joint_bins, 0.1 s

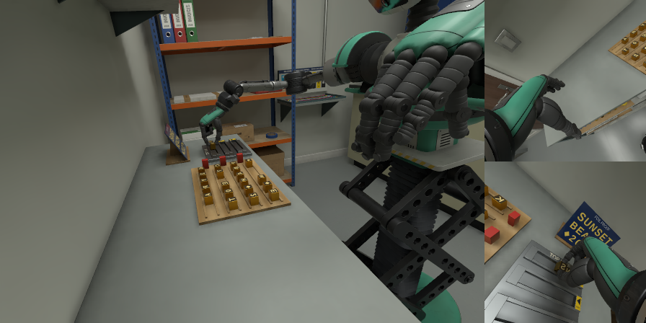R joints 65 66 -58 98 60 -60 28, 589 -331 50, 2 -1 -100, 100 6 2, 7, tips 15 31 124, 16 60 125, 7 45 63, -10 42 56, -22 41 51. L joints 79 102 -46 129 91 -75 31, 402 360 234, 0 0 -100, -100 0 0, 96, tips 15 12 123, 21 -106 124, 4 -106 125, -12 -107 122, -28 -104 102. Torso joints 234. Camera 623 563 317, -15 -91 -37, -98 19 -8

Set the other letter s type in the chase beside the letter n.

127 128 128 127 128 129 128 0 128 128 128 128 128 128 128 128 128 128 128 128 128 128 128 128 128 128 128 128 128 128 255 128 128 128 128 128 128 128 128 128 128 128 128 128 128 128 128
